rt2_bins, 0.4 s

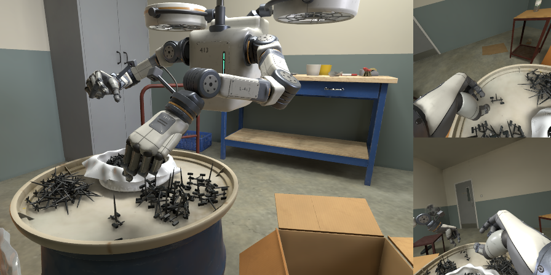R 451 -140 893, 41 80 -45, 83 -11 55, 14, tips 15 26 124, 15 67 125, 6 43 74, -10 40 66, -22 39 60. L 623 100 766, -2 -40 -92, -100 1 2, 10, tips 14 -29 125, 15 -64 125, 6 -43 74, -10 -40 66, -22 -39 59. Camera 999 457 972, -85 -45 -26, -47 88 1

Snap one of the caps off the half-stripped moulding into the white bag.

0 121 119 120 151 113 131 219 128 128 128 128 128 128 128 128 128 128 128 128 128 128 128 138 117 112 128 128 128 230 128 128 128 128 128 128 128 128 128 128 128 128 128 128 128
